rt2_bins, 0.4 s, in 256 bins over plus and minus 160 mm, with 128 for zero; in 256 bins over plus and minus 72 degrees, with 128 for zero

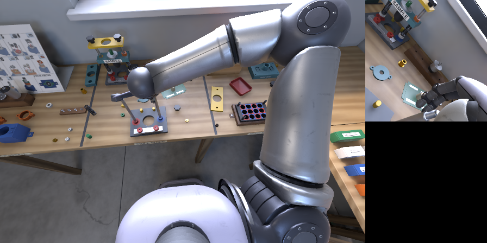R 443 66 189, -1 0 -100, 100 -7 -1, 22, tips 13 22 104, 20 57 105, 6 57 105, -8 34 55. Base. Head -6 63. Camera 114 -7 617, 45 -5 -89, -10 -99 0

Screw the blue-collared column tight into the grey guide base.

0 128 128 128 128 128 199 184 128 128 128 128 128 128 128 128 128 128 128 128 128 128 128 128 128
